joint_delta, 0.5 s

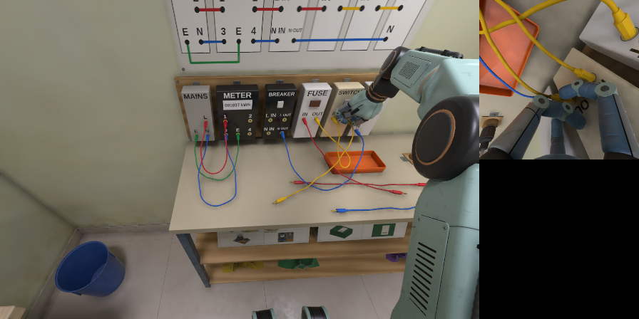R joints 23 29 61 16 60 -29, 635 -219 124, 36 2 -93, 93 1 36, 18, tips 0 28 100, 11 2 128, -11 2 128. Torso joints 106. Base. Camera 74 206 535, 70 -4 -71, -6 -100 0

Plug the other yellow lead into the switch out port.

R503483535519461482485i485501491m515501491
